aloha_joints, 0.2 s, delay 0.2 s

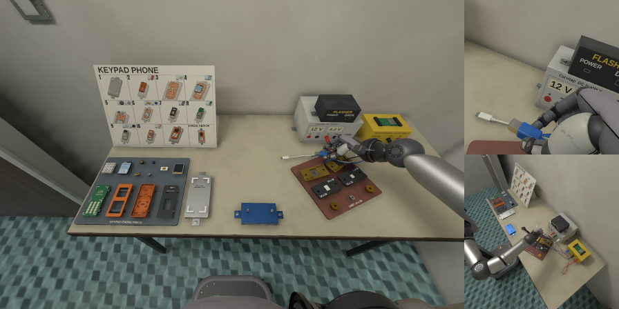R joints 142 87 27 101 -67 -34 15, 502 -308 101, 6 53 -85, 100 -9 1, 4, tips 13 28 104, 13 50 105, 6 38 53, -8 36 47. Torso joints 740. Base. Camera 125 -2 586, 61 0 -79, 0 -100 0
[2.472, 1.511, 0.475, 1.765, -1.169, -0.588, 0.269, 0.05, 0.013, 0.028, 0.104, 0.013, 0.050, 0.105, 0.006, 0.038, 0.053, -0.008, 0.036, 0.047, 0.740, 0.000, 0.000, 0.000]

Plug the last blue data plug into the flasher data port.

[2.556, 1.616, 0.514, 1.833, -1.730, -0.667, 0.936, 0.00, 0.014, 0.037, 0.101, 0.015, 0.041, 0.102, 0.006, 0.038, 0.053, -0.008, 0.035, 0.048, 0.741, 0.000, 0.000, 0.000]
